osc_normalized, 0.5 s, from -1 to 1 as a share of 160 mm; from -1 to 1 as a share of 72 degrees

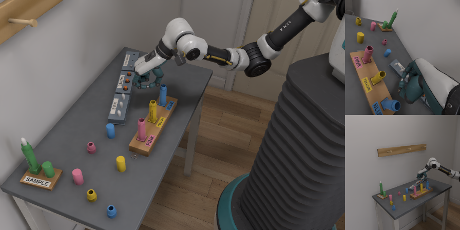R 519 -348 121, -1 0 -100, 97 -22 0, 1, tips 18 34 106, 18 57 108, 7 44 66, -10 42 59, -22 41 54. Base. Camera 817 430 833, -32 -63 -71, -91 41 5

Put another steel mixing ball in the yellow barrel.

[0.019, 0.306, 0.011, -0.003, -0.003, 0.036, 1.00, 0.000, 0.000, 0.000, 0.000, 0.000, 0.000, 0.000, 0.000, 0.000, 0.000, 0.000, 0.000, 0.000, 0.000, 0.000, 0.000, 0.000, 0.000]
